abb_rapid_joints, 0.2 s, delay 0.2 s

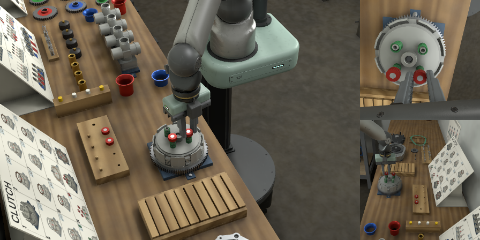R joints 19 23 -24 112 13 47 118, 395 -293 108, 0 0 -100, -19 98 0, 21. Torso joints 484. Base. Camera 1284 -608 1024, -69 23 -68, 36 93 -5
MoveAbsJ [19.4,23.2,-24.3,112.4,13.0,47.0,118.0], vmax, fine, tool0;
g_MoveTo 21.5;
Set_torso [483.8];
Set_base [0.0,0.0,0.0];

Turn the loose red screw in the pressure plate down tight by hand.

MoveAbsJ [8.7,26.0,-37.6,112.3,20.6,48.6,165.7], vmax, fine, tool0;
g_MoveTo 0.0;
Set_base [0.2,0.0,0.0];
